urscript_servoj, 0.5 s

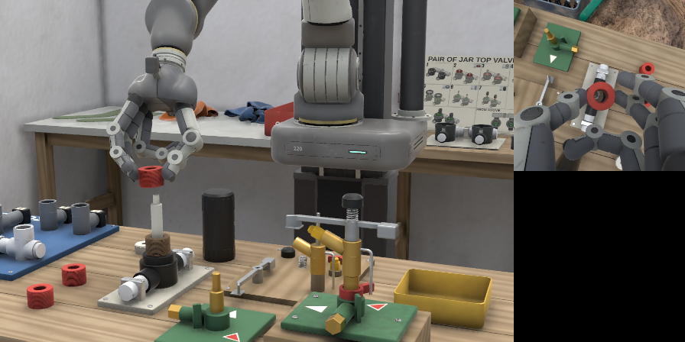R joints -10 12 -38 126 52 35 -6, 579 -144 202, 54 10 -84, 19 -98 0, 33, tips 0 -28 176, 30 32 178, 0 29 180, -30 -25 119. Torso joints 776. Camera 1679 459 456, -91 -35 -21, -36 93 -1
servoj([-0.1707, 0.2111, -0.6551, 2.1955, 0.9095, 0.6119, -0.1000])
rq_move(199)
set_thumb([0.000, -0.028, 0.176])
set_index([0.030, 0.032, 0.178])
set_middle([0.000, 0.029, 0.180])
set_ring([-0.030, -0.025, 0.119])
set_torso([0.776])

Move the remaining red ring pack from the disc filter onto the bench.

servoj([-0.1723, 0.2016, -0.6640, 2.1935, 0.8887, 0.6135, -0.0794])
rq_move(223)
set_thumb([0.000, -0.019, 0.173])
set_index([0.030, 0.033, 0.179])
set_middle([0.000, 0.017, 0.177])
